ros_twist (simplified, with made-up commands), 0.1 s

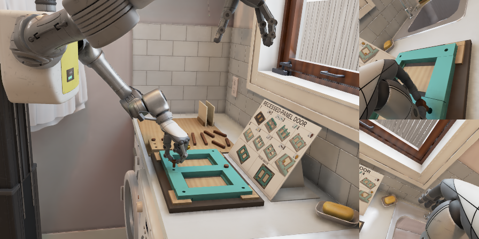R 626 -316 528, 0 0 -100, 99 -10 0, 104, tips 9 -10 133, 25 112 135, 7 113 135, -11 113 131. L 488 -42 76, 0 0 -100, -80 60 0, 4, tips 18 -37 122, 18 -66 123, 7 -48 68, -11 -46 61. Base. Camera 423 -1147 560, 7 96 -28, 100 -6 5

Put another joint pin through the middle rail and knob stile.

right_twist: {linear: {x: 0.001, y: -0.004, z: -0.001}, angular: {x: 0.00, y: 0.00, z: 0.00}}
right_gripper: {position: 0.104}
right_thumb: {thumb_x: 0.000, thumb_y: 0.000, thumb_z: 0.000}
right_index: {index_x: 0.000, index_y: 0.000, index_z: 0.000}
right_middle: {middle_x: 0.000, middle_y: 0.000, middle_z: 0.000}
right_ring: {ring_x: 0.000, ring_y: 0.000, ring_z: 0.000}
left_twist: {linear: {x: 0.005, y: -0.007, z: -0.020}, angular: {x: 0.00, y: 0.00, z: 0.00}}
left_gripper: {position: 0.000}
left_thumb: {thumb_x: 0.000, thumb_y: 0.000, thumb_z: 0.000}
left_index: {index_x: 0.000, index_y: 0.000, index_z: 0.000}
left_middle: {middle_x: 0.000, middle_y: 0.000, middle_z: 0.000}
left_ring: {ring_x: 0.000, ring_y: 0.000, ring_z: 0.000}
cmd_vel: {linear: {x: 0.000, y: 0.000}, angular: {z: 0.00}}
